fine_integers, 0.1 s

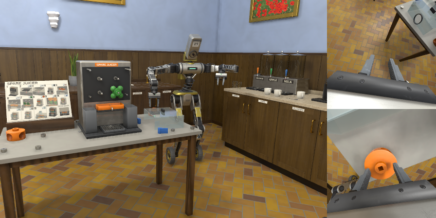R 449 -537 97, 0 -1 -100, -6 -100 1, 64. L 479 142 286, 53 -36 -77, -56 -83 0, 40. Base. Camera 2673 -1188 565, -93 31 -21, 31 95 2
44932,-53683,9652,31338,-945,73,6404,47853,14166,28605,26556,-8225,9643,4024,0,0,0

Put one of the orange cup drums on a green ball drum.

44476,-53397,8752,31344,833,79,6404,47877,14162,28588,26557,-8225,9643,4024,26,-1,-1
